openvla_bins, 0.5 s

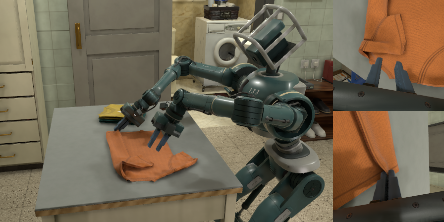R -223 83 1676, -72 69 8, -65 -64 -41, 3. L -44 130 1370, -51 83 21, 83 42 36, 26. Base. Camera 709, 1 -93 -36

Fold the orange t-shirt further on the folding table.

128 128 128 128 128 128 12 106 128 118 131 134 113 73 128 128 128
